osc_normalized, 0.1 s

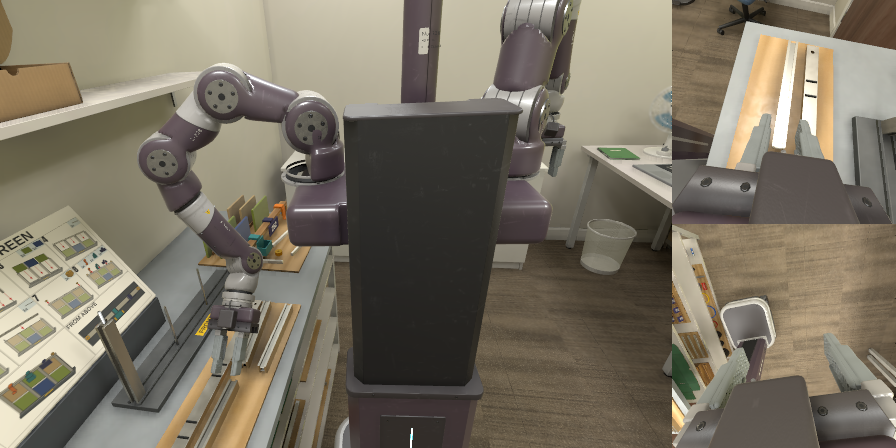R 295 -355 333, 0 0 -100, 0 -100 0, 94. L -138 373 84, -72 8 -69, 12 99 0, 32. Base. Camera -644 83 683, 88 8 -47, 6 -100 -5

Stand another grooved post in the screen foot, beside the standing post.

[0.000, 0.000, 0.000, 0.000, 0.000, 0.000, -1.00, -0.062, 0.009, -0.029, 0.000, 0.000, 0.000, 0.38, 0.000, 0.000, 0.000]
